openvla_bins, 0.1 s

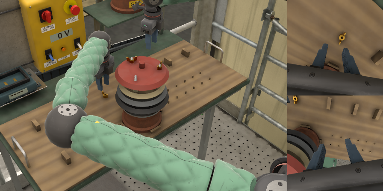R 33 -216 1443, -1 75 66, 45 -58 68, 46. L -169 -46 1478, -1 76 65, 52 -56 65, 34. Base. Camera 1043, 1 -75 -66

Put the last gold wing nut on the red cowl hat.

128 128 128 128 128 128 107 129 134 137 128 130 130 79 128 128 128
